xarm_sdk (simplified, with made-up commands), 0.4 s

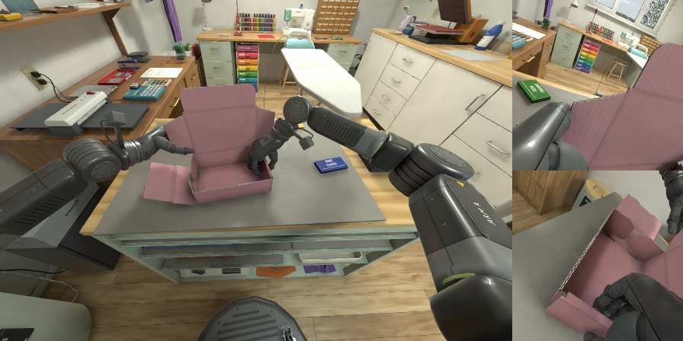R 531 -110 42, 1 -9 -100, -7 99 -9, 16, tips 16 34 123, 21 64 125, 5 65 125, -12 65 121, -27 62 109. L 590 114 130, 15 -85 -50, -99 -15 -3, 37, tips 15 -21 124, 21 -73 125, 4 -73 125, -12 -73 122, -28 -75 109. Base. Head -9 39. Camera 157 -13 468, 66 -12 -74, -16 -99 3
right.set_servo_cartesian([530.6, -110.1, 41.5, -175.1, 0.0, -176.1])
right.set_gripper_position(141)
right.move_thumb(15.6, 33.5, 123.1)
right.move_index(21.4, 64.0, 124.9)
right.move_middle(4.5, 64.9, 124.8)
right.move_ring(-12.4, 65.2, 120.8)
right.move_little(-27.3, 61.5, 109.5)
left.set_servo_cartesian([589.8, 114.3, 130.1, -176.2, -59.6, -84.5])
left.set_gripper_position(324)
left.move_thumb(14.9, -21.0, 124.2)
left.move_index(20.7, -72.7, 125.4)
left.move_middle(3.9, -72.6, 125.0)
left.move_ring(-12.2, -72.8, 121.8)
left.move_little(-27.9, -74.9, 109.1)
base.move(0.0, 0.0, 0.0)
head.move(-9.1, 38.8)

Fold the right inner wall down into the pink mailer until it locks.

right.set_servo_cartesian([530.2, -110.0, 41.6, -175.0, 0.0, -176.1])
right.set_gripper_position(0)
right.move_thumb(18.5, 57.6, 113.6)
right.move_index(20.8, 48.7, 119.6)
right.move_middle(4.6, 55.6, 121.5)
right.move_ring(-12.4, 62.5, 120.9)
right.move_little(-27.3, 60.4, 109.5)
left.set_servo_cartesian([589.8, 114.4, 130.0, -176.2, -59.6, -84.6])
left.move_thumb(15.2, -21.4, 123.9)
left.move_index(20.7, -72.5, 125.4)
left.move_middle(3.9, -72.5, 124.9)
left.move_little(-27.9, -75.0, 109.1)
base.move(0.0, 0.1, 0.0)
